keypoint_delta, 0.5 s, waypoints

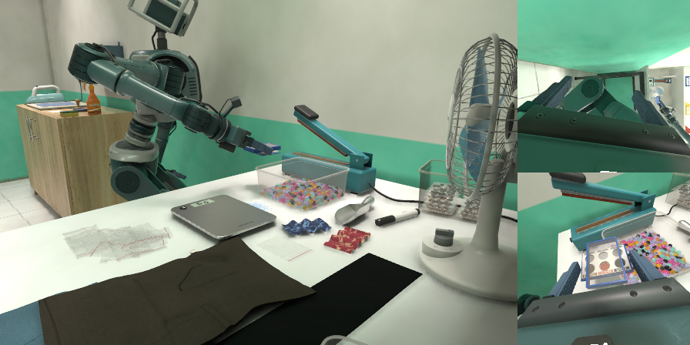R -1 225 1053, 76 47 45, 52 -1 -86, 89. L -380 591 1833, 90 18 -40, 0 -91 -41, 110. Base. Camera 1103, 0 27 96, 100 1 0

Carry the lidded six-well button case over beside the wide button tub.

R498528564467499513486501552 L500500500
